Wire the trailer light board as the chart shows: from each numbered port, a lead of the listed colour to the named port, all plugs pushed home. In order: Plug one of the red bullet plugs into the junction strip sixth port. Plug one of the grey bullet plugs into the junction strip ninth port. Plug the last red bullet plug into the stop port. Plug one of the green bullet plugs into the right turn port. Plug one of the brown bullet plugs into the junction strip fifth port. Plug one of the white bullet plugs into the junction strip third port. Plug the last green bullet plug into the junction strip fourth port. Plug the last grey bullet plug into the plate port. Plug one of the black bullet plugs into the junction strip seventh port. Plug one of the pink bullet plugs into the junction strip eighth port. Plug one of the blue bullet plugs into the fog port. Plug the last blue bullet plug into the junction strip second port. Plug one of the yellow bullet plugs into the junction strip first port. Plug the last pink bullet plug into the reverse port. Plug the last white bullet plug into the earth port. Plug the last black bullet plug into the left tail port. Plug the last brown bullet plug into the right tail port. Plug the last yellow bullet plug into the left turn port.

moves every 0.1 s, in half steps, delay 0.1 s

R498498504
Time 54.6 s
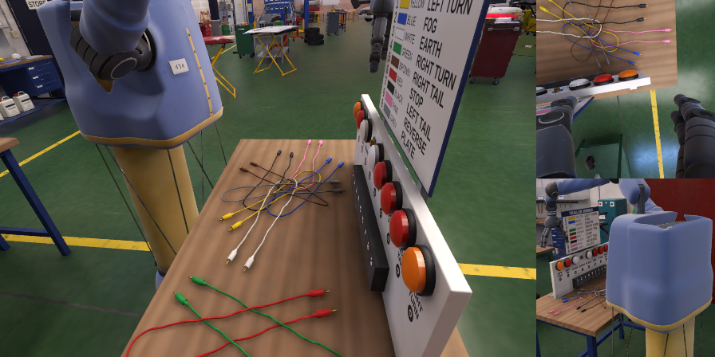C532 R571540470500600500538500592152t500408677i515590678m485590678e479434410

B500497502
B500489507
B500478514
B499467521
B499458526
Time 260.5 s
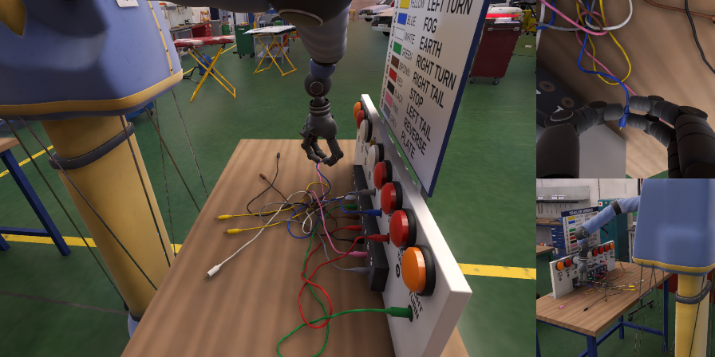C532 R534616458512599506445501584004t500486659i515513658m485512661e507492354

R485502463493566499500e503498505
R486508465493560499500e509480513
R487516466493550499500e509480513
R490516478496530500500e504494507
R496512488498512501500
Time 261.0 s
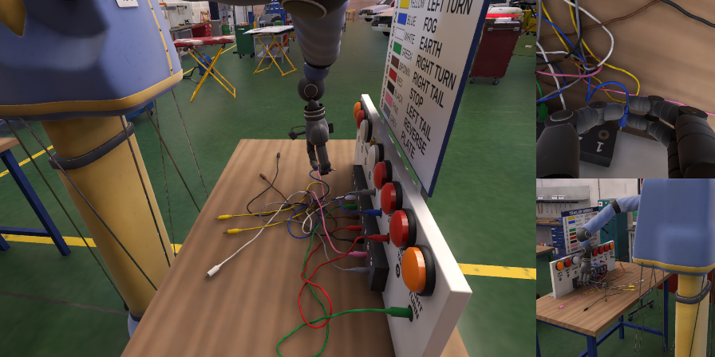C532 R531619448513599494495507600004t500486659i515513658m485512661e508490356

R500508491
R502504487
R505504475
R508506464
R510510456
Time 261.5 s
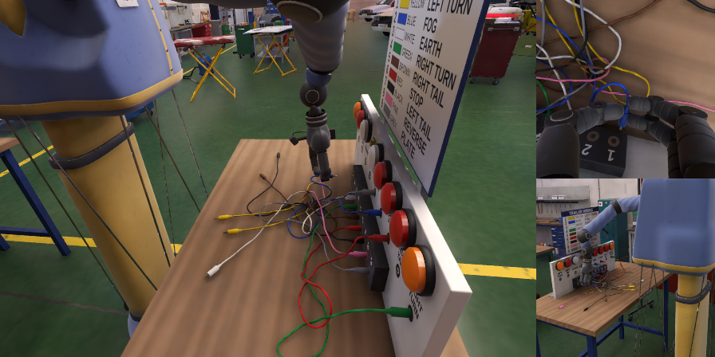C532 R532621443512599493497507600004t500486659i515513658m485512661e507491353

R514510454
R514510458
R513508466
R508506477e492496484
R503502489e495496491
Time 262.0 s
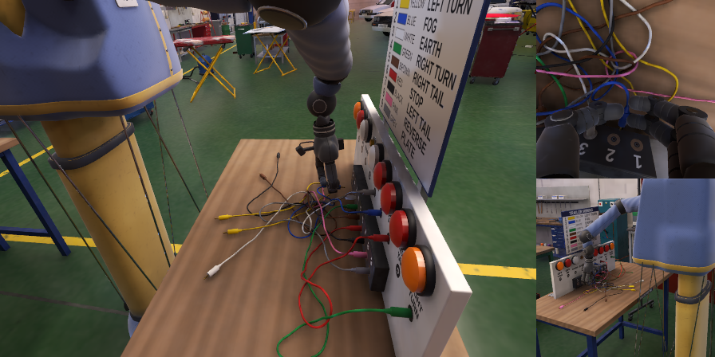C532 R536624432512599493497507600004t500486659i515513658m485512661e502492344

R501498497
hold
hold
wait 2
R505496502
R512496501
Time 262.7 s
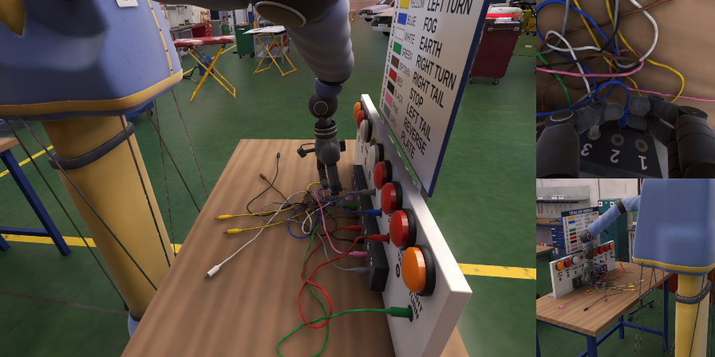C532 R536625431512599493497507600004t500486659i515513658m485512661e501491343

R515494499
R515494499
R513496500
R510498502
R507500501
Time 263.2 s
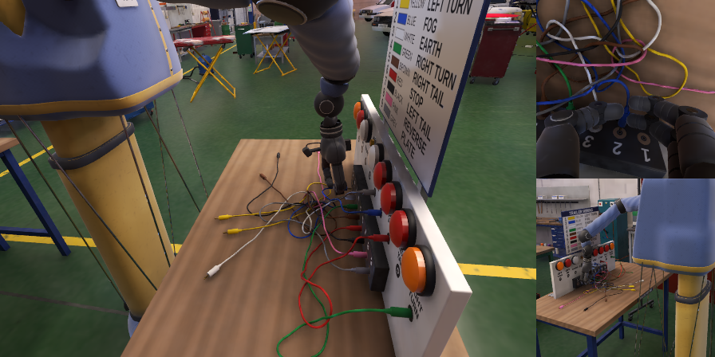C532 R540624430512599493497507600004t500486659i515513658m485512661e502490344

R507500501
R507500501
R507498501
R504498500500500500500
hold
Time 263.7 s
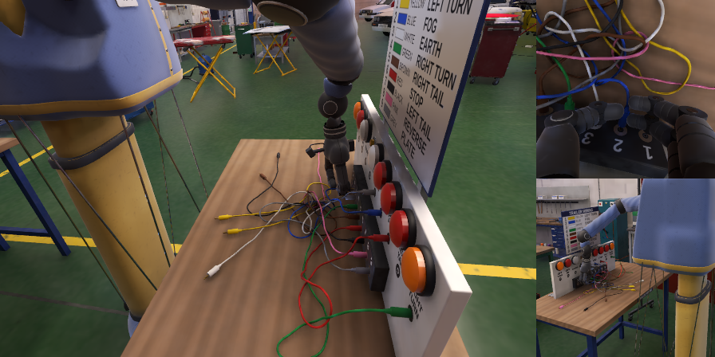C532 R542625430512599493497507600004t500486658i515513658m485513661e502491344

R501498502
hold
Rt500509495i500497499m500489495
R503496501t500515491i500492496m500485492
Rt500519487i500489494m500481489
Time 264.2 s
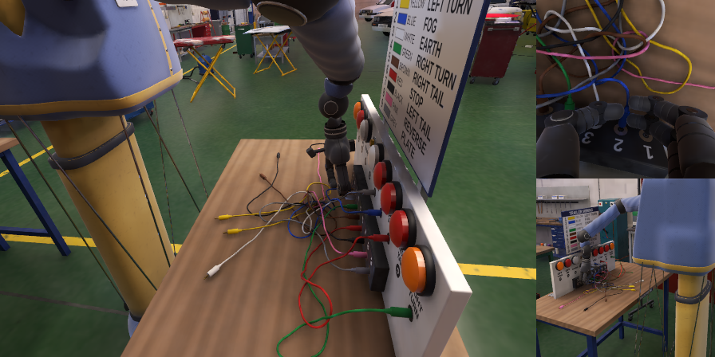C532 R542625430512599493497507600004t500486659i515513658m485513661e502491344

R505496502t500519487i500489494m500480489
Rt500519486i500490494
R504498503
R504498503t500520486i500491495m500479489
R507498501
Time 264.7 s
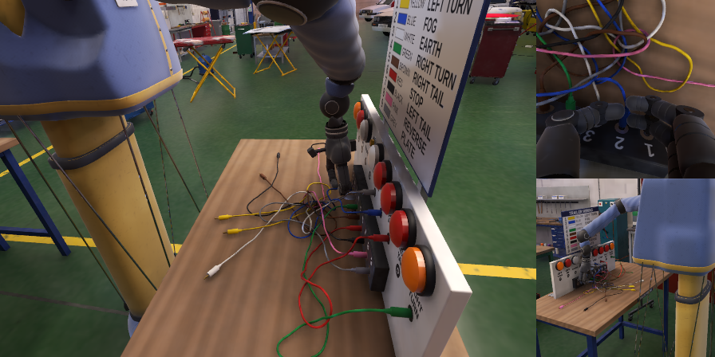C532 R543624429512599493498507600001t500487659i515509657m485513661e502490344

R512498501
R514498501
R519500501i500490494m500478488
R521500500
R522500499
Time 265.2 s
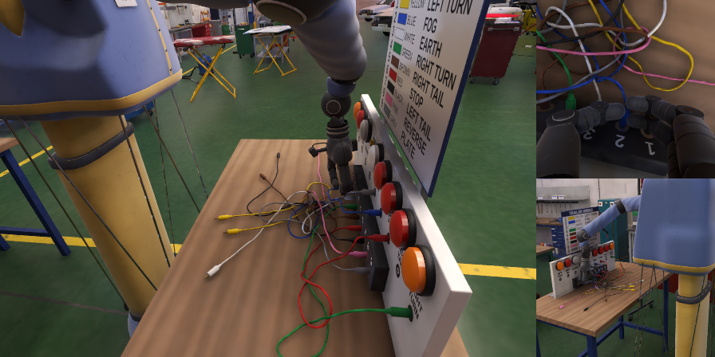C532 R545624429512599493498507600001t500488659i515509657m485513661e502490345

hold
Rm500479488
R513498500t500513490i500495496m500485491
R509498500t500500497i500504500m500498496
R507498501t500491499i500511502m500507498
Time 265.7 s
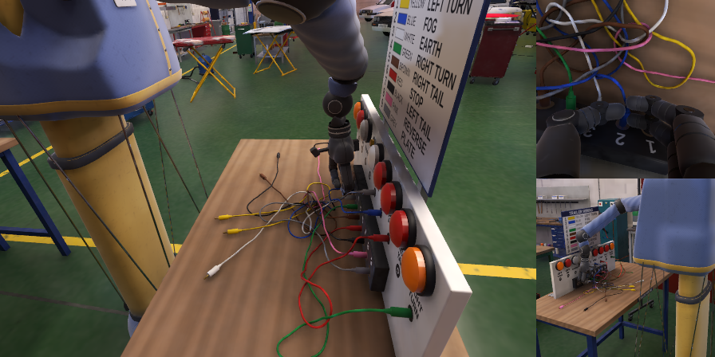C532 R545624429512599492498508600001t500488659i515510658m485513661e503491345

R505498502t500489500i500511503m500509499
R499498503t500489501i500510503m500509500
R490498503t500492502i500504501m500504501
R483494502t500494501i500501500
R479490502i500499499m500499500
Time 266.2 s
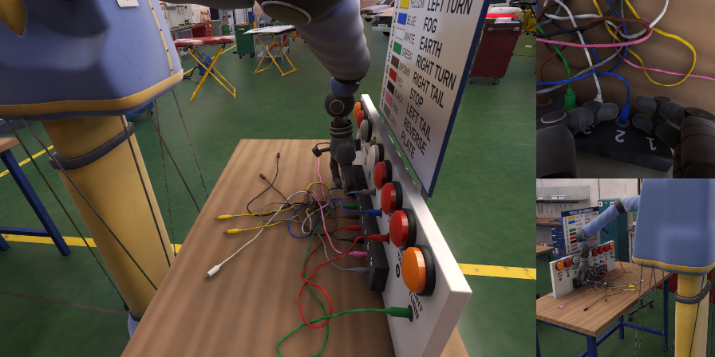C532 R546624429512599493497508600022t500477658i515522660m485522660e503490345

R480484504i500499500m500499500e497492495
R480480506t500502501i500499500e499486494
R485484506t500504500
R488492504
R495492503
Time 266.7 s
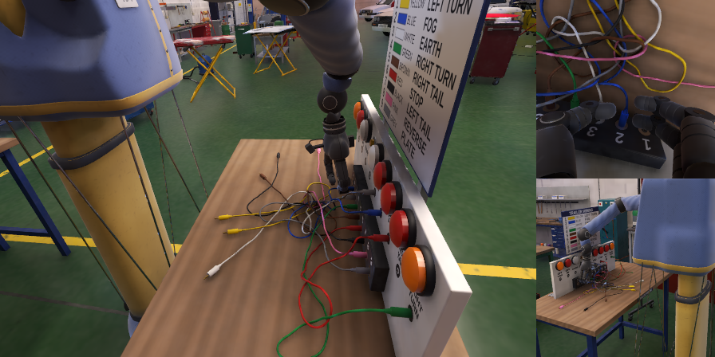C532 R541621430513599493497507600023t500476659i515521660m485521660e502488343

hold
hold
hold
R493496504
R486494503
R466488500498494501500
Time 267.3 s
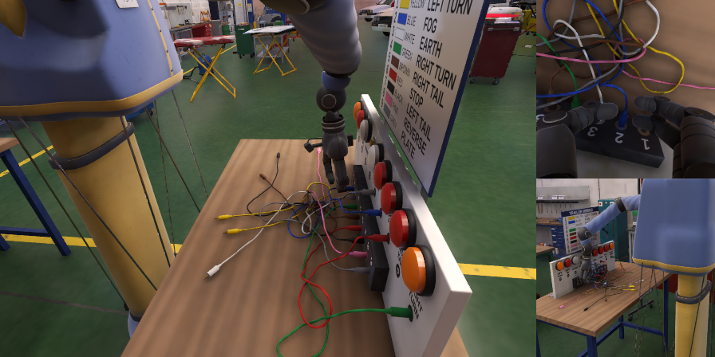C532 R540620430512599493497507600021t500477659i515521660m485521660e502488343

R445484500500486500500
R429484495499464498500
R425486488499440498500e470484452
R433488486499428498500e465484448
R442490485499424498500e461488444
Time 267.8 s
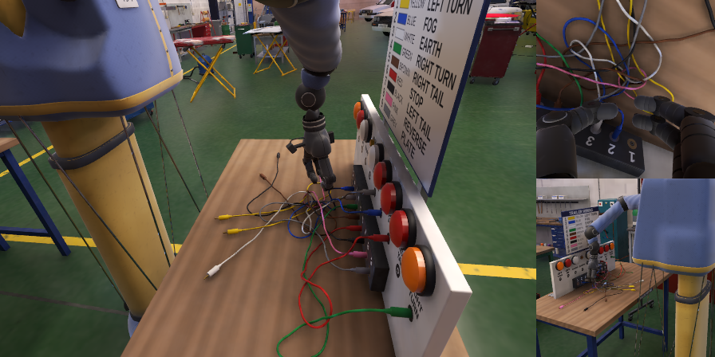C532 R526617428515599496472508596021t500477659i515521660m485521660e498485336

R444494484499424498500e458490443
R448494483501426497500e453488437
R447496481502426499500
R448494478502426499500
R446496479502424499500
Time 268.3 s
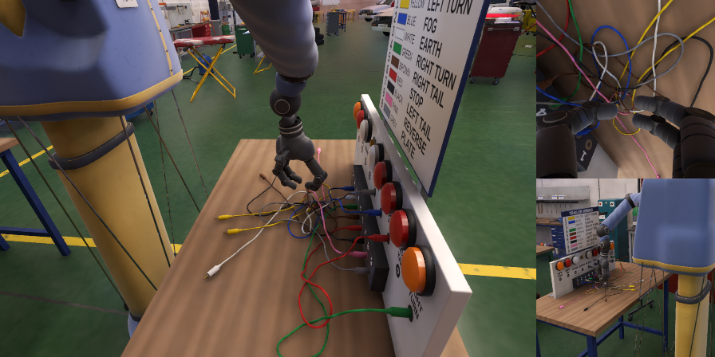C532 R512616424516598507417509556021t500477659i515521660m485521660e487482322

R448498480502424499500e447492442
R450498479502426499500e450488449
R450498479502426499500e451490451
R450498479502424499500e455492458
R451498476502424499500e459492465
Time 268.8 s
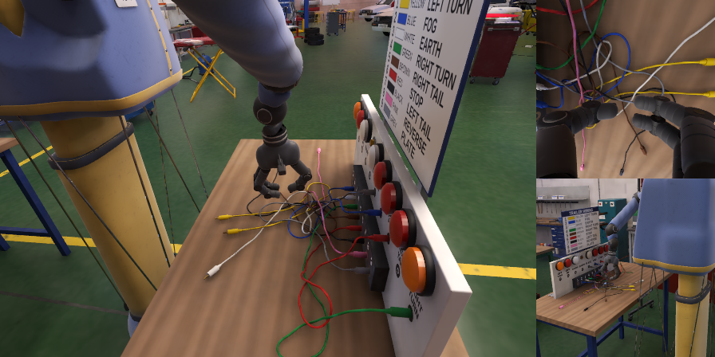C532 R497616417507598518402510484021t500477659i515521660m485521660e473479307

R451500476503426501500e466488470
R449502477503426501500e463504470
R449502477503424501500e463518472
R451502476501424502500e477512483
R454502477501426502500e493498495
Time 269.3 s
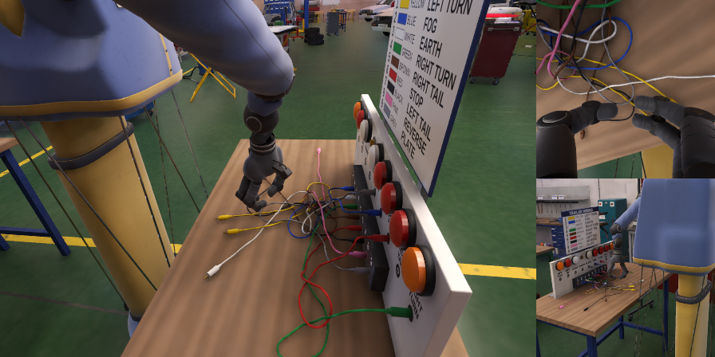C532 R485616411495598521430512430021t500477659i515521660m485521660e466480302

R452504478502426504500
R451506476502424504500e492514493
R447510474501428502500e491524496
R440516469501442502500
R440520469498460501500e475524484
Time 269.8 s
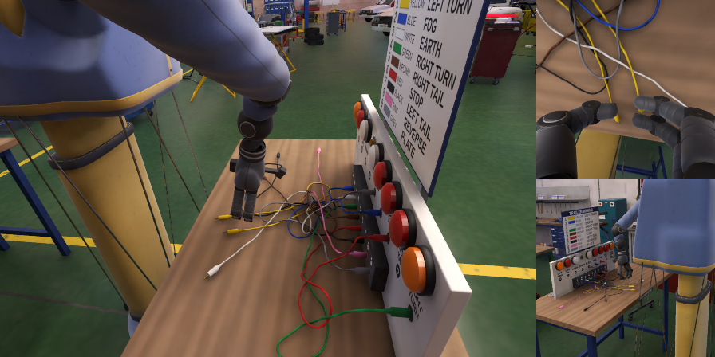C532 R472618404481597515490513401021t500477659i515521660m485521660e464482301

R456520478498480501500e471534484
R479514491e475532486
R495506498e482522492
Re491508496
R499498503
